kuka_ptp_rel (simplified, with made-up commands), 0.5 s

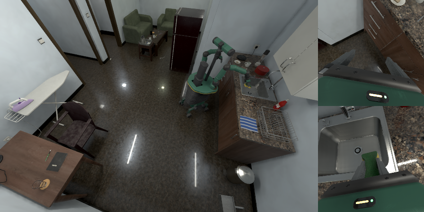R joints 52 -1 19 106 0 40 1, 474 -460 1025, 48 -31 -82, -55 -84 0, 37. L joints 5 -18 -3 119 -1 49 1, 437 249 1028, 49 7 -87, 13 -99 0, 110. Torso joints 476. Base. Camera -1342 -1209 2339, 20 54 -82, 94 -35 0

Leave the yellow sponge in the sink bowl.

R: PTP_REL {A1 -7.62, A2 19.67, A3 -1.77, A4 -14.45, A5 -13.93, A6 -4.72, A7 12.17}
R: GRIP(35.8)
L: PTP_REL {A1 0.00, A2 -0.02, A3 -0.06, A4 0.02, A5 0.04, A6 -0.01, A7 -0.08}
